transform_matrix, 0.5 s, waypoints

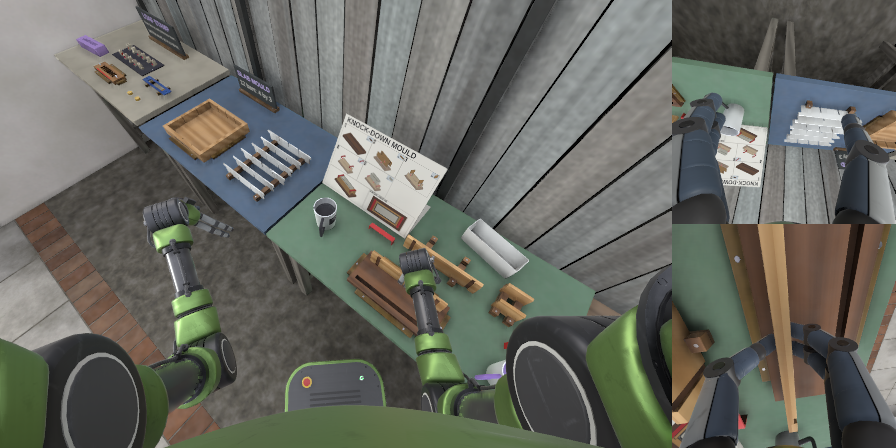R 420 -274 888, -7 7 -100, -71 69 10, 7, tips 0 -14 144, 12 10 146, -12 10 146. L 597 361 1067, 32 -27 -91, 64 76 0, 126, tips 0 75 145, 12 -74 147, -12 -74 147. Base. Camera 101 -4 1824, 51 -3 -86, -7 -100 0
right matrix: -0.696 -0.715 -0.069 0.420 -0.718 0.693 0.066 -0.274 0.001 0.095 -0.995 0.888; gripper: 0.007; thumb: 0.000 -0.014 0.144; index: 0.012 0.010 0.146; middle: -0.012 0.010 0.146
left matrix: -0.693 0.644 0.324 0.597 0.583 0.765 -0.273 0.361 -0.424 0.000 -0.906 1.067; gripper: 0.126; thumb: 0.000 0.075 0.145; index: 0.012 -0.074 0.147; middle: -0.012 -0.074 0.147
base: 0.000 0.000 0.000

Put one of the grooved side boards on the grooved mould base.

right matrix: -0.696 -0.715 -0.068 0.420 -0.718 0.693 0.066 -0.274 0.000 0.095 -0.995 0.887; gripper: 0.018; thumb: 0.000 -0.022 0.144; index: 0.012 0.019 0.146; middle: -0.012 0.019 0.146
left matrix: -0.693 0.644 0.324 0.597 0.584 0.765 -0.273 0.361 -0.423 0.000 -0.906 1.067
